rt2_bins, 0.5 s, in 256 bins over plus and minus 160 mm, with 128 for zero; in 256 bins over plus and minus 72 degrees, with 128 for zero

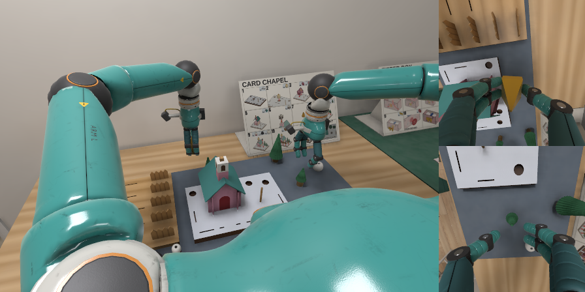R 458 -242 946, 0 0 -100, 100 -1 0, 38, tips 0 -28 145, 12 27 147, -12 27 147. L 566 99 981, 0 1 -100, 98 -20 0, 28, tips 0 23 145, 12 -22 147, -12 -22 147. Base. Camera -69 156 1429, 80 -18 -58, -24 -97 -3

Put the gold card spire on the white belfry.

0 128 128 128 128 128 128 178 128 128 128 128 128 128 128 128 128 62 99 181 128 128 141 228 128 128 128 128 128 128 128 128 128 128 128 128
